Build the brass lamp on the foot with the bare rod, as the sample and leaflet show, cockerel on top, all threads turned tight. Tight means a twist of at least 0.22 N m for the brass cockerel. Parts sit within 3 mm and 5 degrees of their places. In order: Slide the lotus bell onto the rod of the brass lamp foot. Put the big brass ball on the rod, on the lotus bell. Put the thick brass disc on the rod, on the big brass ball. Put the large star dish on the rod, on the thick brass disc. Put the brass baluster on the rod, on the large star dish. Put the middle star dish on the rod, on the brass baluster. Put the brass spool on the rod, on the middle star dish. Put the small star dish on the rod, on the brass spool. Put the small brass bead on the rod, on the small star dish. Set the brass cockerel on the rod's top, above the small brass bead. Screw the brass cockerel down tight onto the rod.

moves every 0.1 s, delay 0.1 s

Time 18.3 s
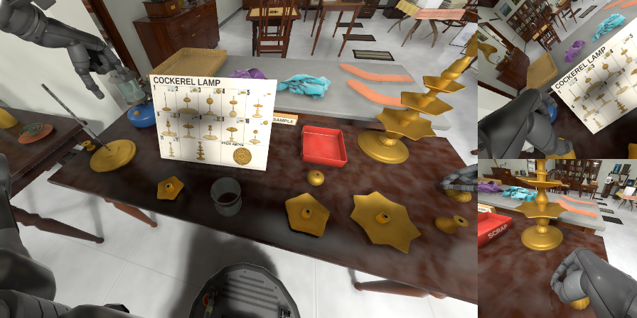C552 R654615308452587513526500597000t516541622i517553623m506544565r490542558l478541553e635557212 L417548348500600500479500402049t515497625i515409626m506456574r490460566l479461560e379556283

Rt500503501i500498501 Lt500491500i501509500m500500499r500500499l500500499
Rt499505500i500496500 Lt500504500i500495500m500500501r500500501l500500501
Rt500503499i501494499
R502496498t500503499i500497499
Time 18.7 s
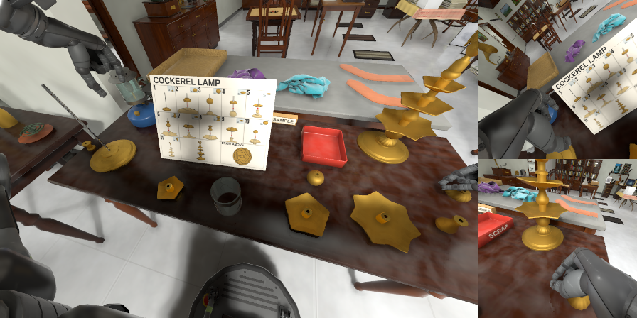C552 R654615308451586513526500597000t515541625i516555626m506544574r490540566l479539560e635557212 L417548349500600500479500402038t515490625i516417626m506456573r490460565l479461559e379556283

R509489494500502500500t500491501i499508501
R519483490500504500500t500474501i499525501
R530484487500505500500t500466500i498530500
R535490486500505499500t500473499i500525499
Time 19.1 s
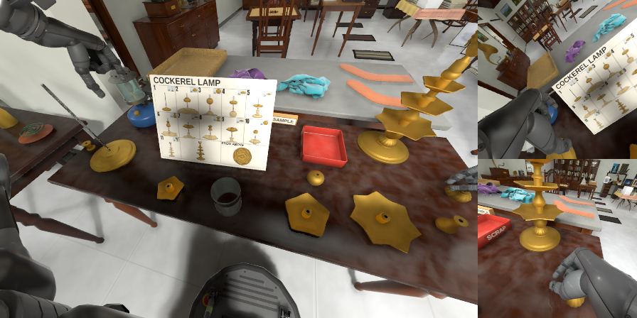C552 R657612306452586514528500596006t515532626i515563627m506544574r490540566l479539560e635557211 L417548349500600500479500402044t515494625i515412626m506456574r490460566l478461560e379556283

R530499489500504499500
R520504493501503500500
R510504496
R503501498500501500500
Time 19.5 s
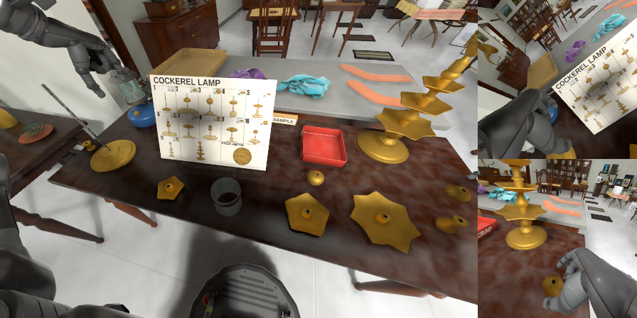C552 R669611302453587517533500594045t515506625i515587626m506544574r490540566l479539560e635557214 L417548349500600500479500402044t515494625i515412626m506456574r490460566l478461560e379556283

hold
hold
hold
hold
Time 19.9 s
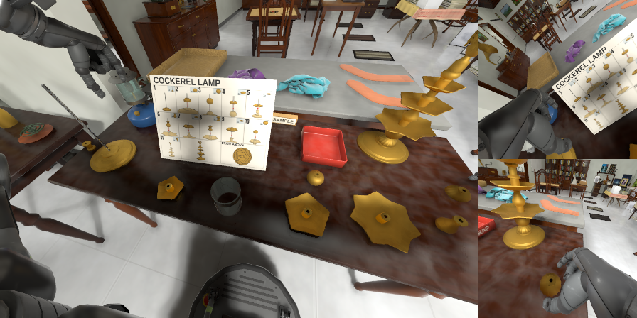C552 R670612302453587517534500594045t515505625i515588626m506544574r490540566l479539560e635558214 L417548349500600500479500402044t515494625i515412626m506456574r490460566l478461560e379556283

hold
R497506503
R495514506
R494520507
R496519506
R498517503
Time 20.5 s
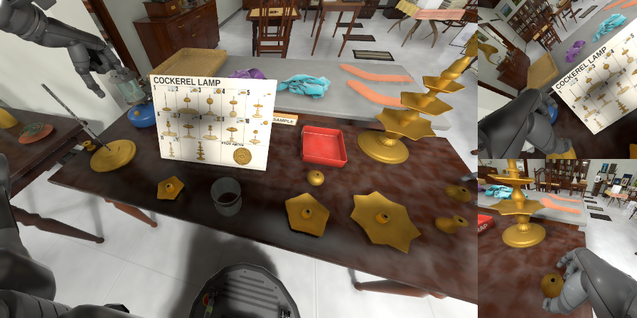C552 R669615303453587517534500594045t515505625i515588626m506544574r490540566l479539560e635559216 L417548349500600500479500402044t515494625i515412626m506456574r490460566l478461560e379556283

R499514501
R499509499
hold
hold
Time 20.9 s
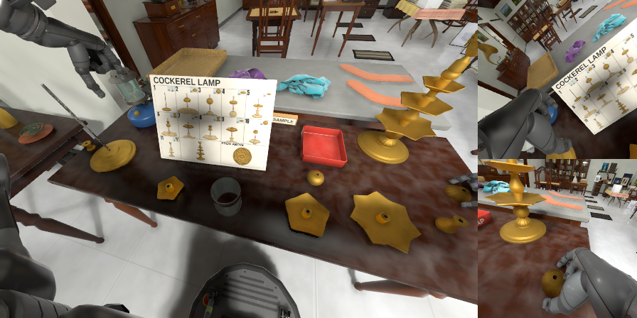C552 R668622305453586517534500594046t516505624i515588626m506544574r490540566l479539560e635562218 L417548349500600500479500402044t515494625i515412626m506456574r490460566l478461560e379556283

hold
Rt499505500i499496500
hold
hold
Rt499504500i500496500
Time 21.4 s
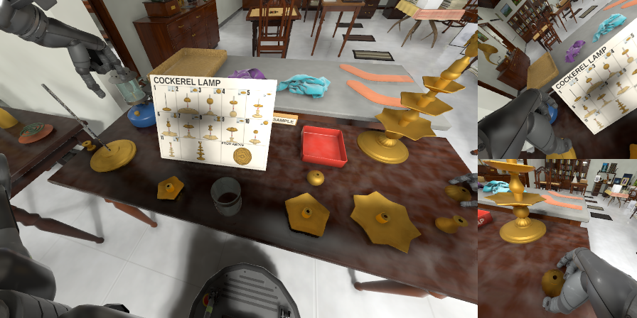C552 R669622305453586517534500594042t516508624i515586626m506544574r490540566l479539560e635562218 L417548349500600500479500402044t515494625i515412626m506456574r490460566l478461560e379556283

Rt499504500i500496500
Ri500496500
Rt499504500i500496500
Rt499504500i500496500
Rt499504500i500496500
Rt499504500i500495500
Rt499504500
Rt499504500i500495500
Rt499504500i500495500
Rt499504500i500495500
Rt499504500i500495500
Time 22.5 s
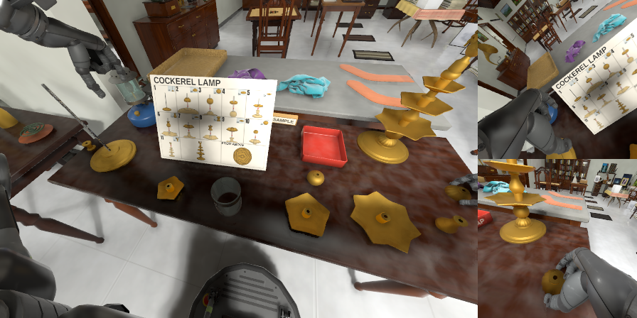C552 R669622305453586517534500594033t516513625i515578626m506544574r490540566l479539560e635562218 L417548349500600500479500402044t515494625i515412626m506456574r490460566l478461560e379556283

Rt499504500i500499500
Rt499505499i500494499
Rt500515498i501484497m500500497r500500498l500501498
Rt500524495i502475494r500500497l501500497
Rt501526495i503474494m500500497l501500497
Rt501527494i503473493m500500497r500500497l501501497
Rm500500497r500500497l501500497
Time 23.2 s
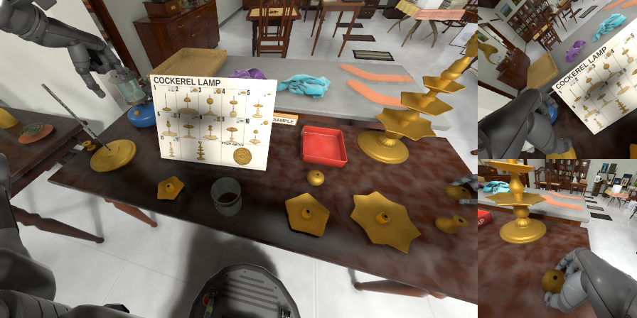C552 R669622305453586517534500594030t516515624i516576625m506544571r490540563l479539557e635562218 L417548349500600500479500402044t515494625i515412626m506456574r490460566l478461560e379556283

Rm500500497l500500498
Rm500500497r500500497l500500498
hold
R499500499m500500497r500501497l500501498 L499499500
R497493499 L495496507
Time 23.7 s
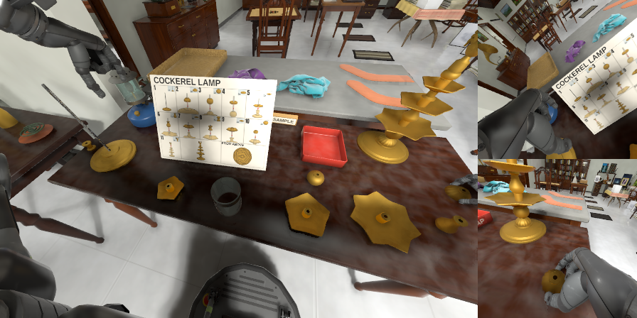C552 R669622305453586517534500594029t517515624i516576625m506544567r490540559l479540553e635562218 L417548349500600500479500402044t515494625i515412626m506456574r490460566l478461560e379556283

R492485499m500500497l500501498 L491492515
R480476501 L486488523
R467472502m500501498r500501499l500501499 L483487527
R454469503501499500500 L482486529
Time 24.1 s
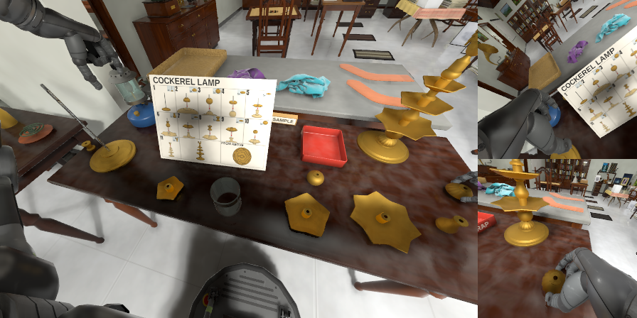C552 R663617305453587517534500594029t515515624i515576625m506544563r490541557l478541551e635559214 L413545355500600500479500402044t515494625i515412626m506456574r490460566l478461560e381555286

R449469504 L483487527
R446470504500499500500r499502499 L487490522
R444472504500499500500 L490492517
R444473504 L494495509
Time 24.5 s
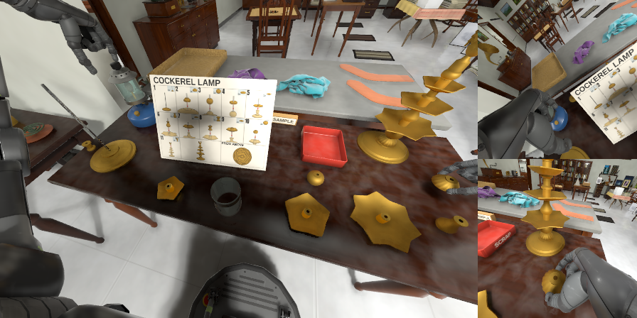C552 R644607307453587517533500594030t515515624i515576625m506545563r490543556l478542551e635555203 L408541365500600500479500402044t515494625i515412626m506456574r490460566l478461560e388550292

R444474504500499500500
R444474504500498501500
R444474504
R444474504
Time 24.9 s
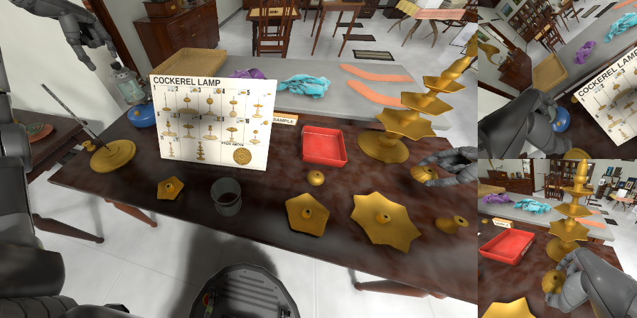C552 R622597309453587516532500595030t515515624i515576625m506545563r490543556l478542551e635553199 L407540367500600500479500402044t515494625i515412626m506456574r490460566l478461560e389549294

R444474504500499500500
R445474503500498500500
R443474503e503497519
R444475503500498501500t504527494e502494524
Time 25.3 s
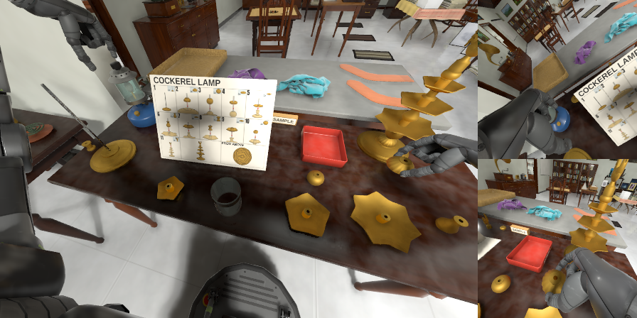C552 R600588310453587515530499595030t515515624i515576625m506545563r490543556l478542551e635553202 L407540367500600500479500402044t515494625i515412626m506456574r490460566l478461560e389549293

R444474504500497501500
R445475503
R445475503500497500500
R444474503500497500500 L500499499
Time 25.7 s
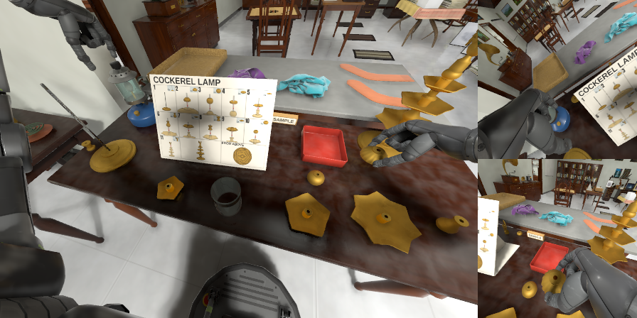C552 R579578312452587514528500596030t516515624i515576625m506545563r490543556l478542551e636551212 L407540367500600500479500402044t515494625i515412626m506456574r490460566l478461560e389549293

R444474503500497500500
R445474503500497500500e489483547
R445474503500497500500
R445474503500496501500
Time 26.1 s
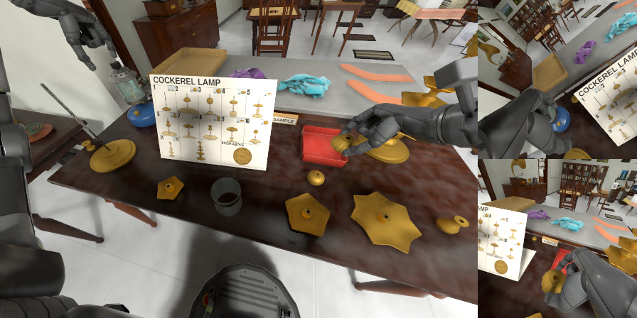C552 R560570313452587512524500597030t517515624i515576625m506545563r490543556l478542551e633546229 L407540367500600500479500402044t515494625i515412626m506456574r490460566l478461560e389549293

R445474503500496501500
R445474503500496500500
R445474503500496500500e469474545
R445474503501496500500e467474541
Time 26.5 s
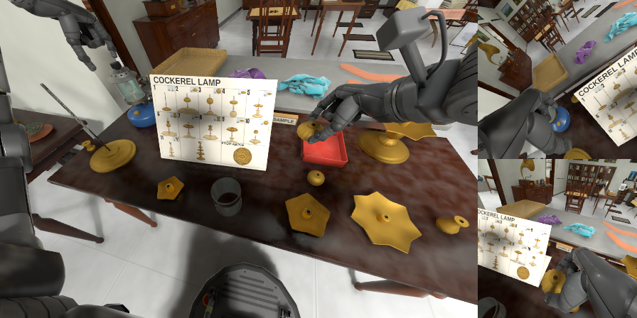C552 R535560315451587509519500598030t517515624i515576625m506545563r490543556l478542551e625539248 L407540367500600500479500402044t515494625i515412626m506456574r490460566l478461560e389549293

R445474503501496501500e462475539
R446475503500496501500e460476536
R446474503500496501500
R446475503500496500500
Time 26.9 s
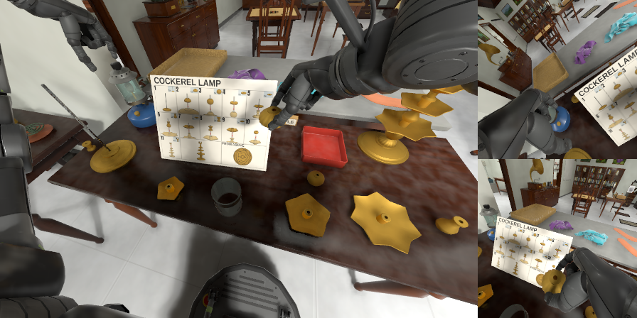C552 R514551316451587506513500599030t517515624i515576625m506545563r490543556l478542551e610529264 L407540367500600500479500402044t515494625i515412626m506456574r490460566l478461560e389549293

R445474503501496500500
R445475503501496500500
R446475503501496501500e451479517
R450477503500497501500
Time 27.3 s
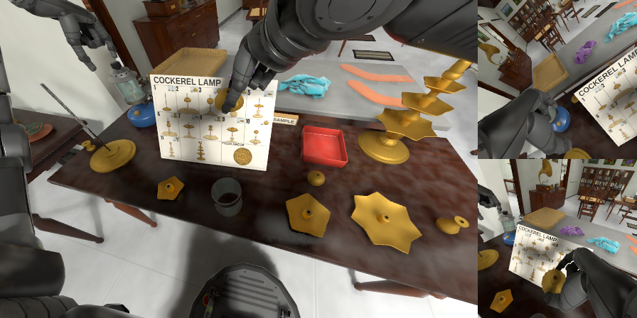C552 R492541318451587504507500600030t517515624i515576625m506545563r490543556l478542551e592520275 L407540367500600500479500402044t515494625i515412626m506456574r490460566l478461560e390549293

R455478502500497501500
R464482501t501527494
R474487501501498500500
R487492501
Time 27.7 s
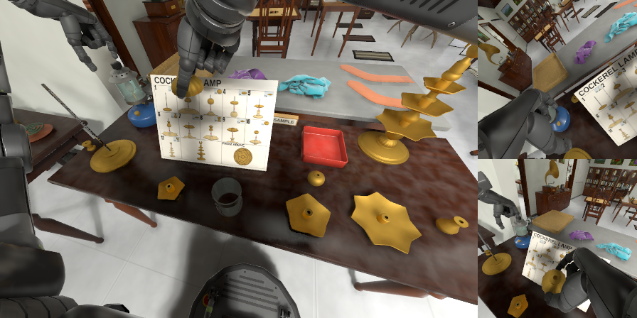C552 R475535319450587501504501600030t516515624i515576625m506545563r490543556l478542551e575514279 L408540367500600500479500402044t515494625i515412626m506456574r490460566l478461560e390549293

hold
hold
hold
R501498498
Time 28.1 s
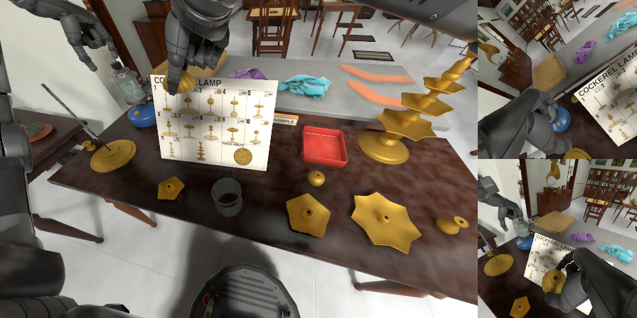C552 R472534320451587502503500600030t516515624i515576625m506545563r490543556l478542551e571513279 L408540367500600500479500402044t515494625i515412626m506456574r490460566l478461560e390549293

hold
hold
R502498497 L501497497
hold
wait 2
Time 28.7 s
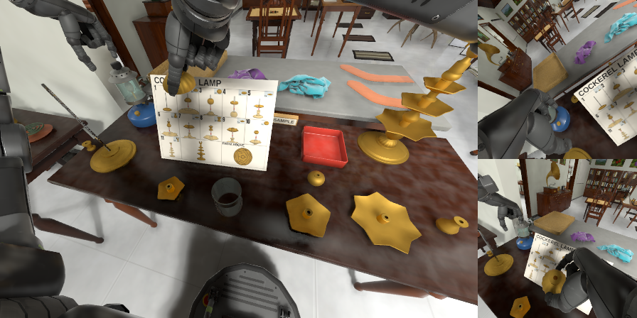C552 R473534319450587502503500600030t515515624i515576625m506545563r490543556l478542551e572513279 L408540367500600500479500402044t515494625i515412626m506456574r490460566l478461560e390549293

hold
B500502500
B500507500
B501514499
B502522498
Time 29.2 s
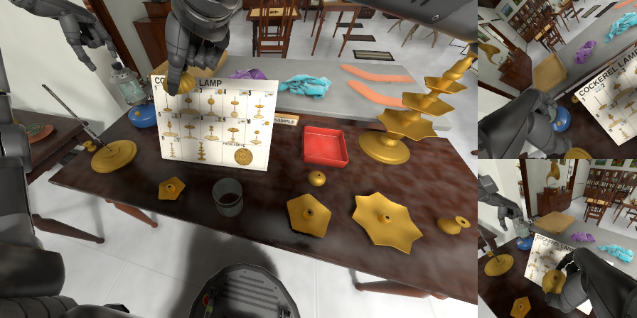C552 R472534319450587502503500600030t515515624i515576625m506545563r490543556l478542551e571513279 L407540367500600500479500402044t515494625i515412626m506456574r490460566l478461560e390549293

B503530498
B503537497
B503543497
Rt504527494 B503549496
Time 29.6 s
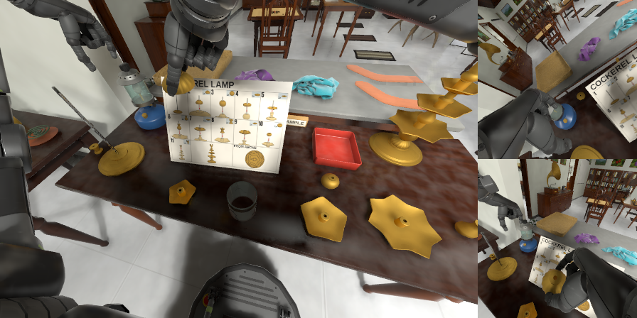C552 R472534319450587502503500600030t515515624i515576625m506545563r490543556l478542551e571513280 L407540367500600500479500402044t515494625i515412626m506456574r490460566l478461560e389549293

B504554496
B505558496
B505561496
B505563495
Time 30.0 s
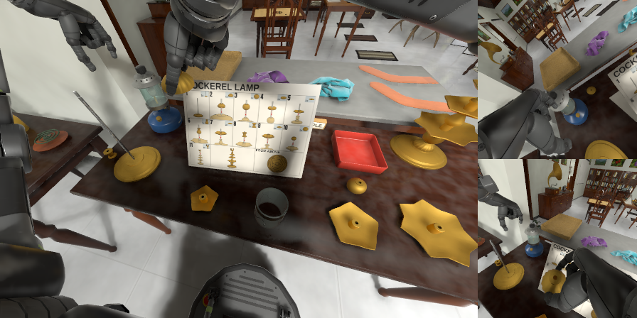C552 R472534319450587502503500600030t517515624i515575625m506545563r490543556l478542551e571513280 L407540367500600500479500402044t515494625i515412626m506456574r490460566l478461560e389549293

B505565495
B505565495
B504564496
B504562496
